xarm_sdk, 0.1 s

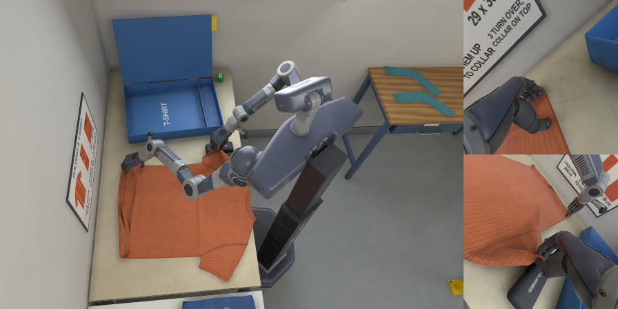R 402 4 869, 0 0 -100, 23 97 0, 0, tips 17 46 121, 22 62 125, 4 60 125, -12 57 122, -27 59 109. L 623 388 818, 2 3 -100, -63 -78 -3, 52, tips 15 -13 124, 21 -80 125, 4 -80 125, -12 -81 122, -28 -83 109. Base. Camera -293 788 2462, 33 -43 -84, -68 -72 10
right.set_servo_cartesian([402.2, 4.3, 868.9, -179.8, -0.2, 166.7])
right.set_gripper_position(2)
right.move_thumb(17.1, 45.7, 120.7)
right.move_index(22.1, 61.8, 124.9)
right.move_middle(4.1, 60.2, 124.6)
right.move_ring(-12.4, 56.6, 121.6)
right.move_little(-27.5, 59.0, 109.4)
left.set_servo_cartesian([623.2, 388.5, 818.2, -178.2, 0.1, -39.1])
left.set_gripper_position(458)
left.move_thumb(14.6, -13.2, 124.1)
left.move_index(21.5, -79.9, 125.1)
left.move_middle(3.9, -80.1, 124.8)
left.move_ring(-12.4, -80.6, 121.6)
left.move_little(-28.0, -82.6, 109.4)
base.move(0.0, 0.0, 0.0)

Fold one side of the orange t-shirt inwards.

right.set_servo_cartesian([402.3, 4.3, 868.9, -179.8, -0.2, 166.7])
right.set_gripper_position(0)
right.move_thumb(18.4, 63.9, 111.3)
right.move_index(20.7, 45.9, 118.9)
right.move_middle(4.6, 54.4, 122.2)
right.move_ring(-12.5, 57.3, 121.6)
right.move_little(-27.4, 58.9, 109.4)
left.set_servo_cartesian([623.5, 388.3, 814.8, -178.1, 0.1, -39.1])
left.set_gripper_position(461)
left.move_thumb(14.7, -13.0, 124.1)
left.move_index(21.4, -80.1, 125.1)
left.move_middle(3.9, -80.2, 124.8)
left.move_ring(-12.4, -80.8, 121.6)
left.move_little(-27.9, -82.8, 109.4)
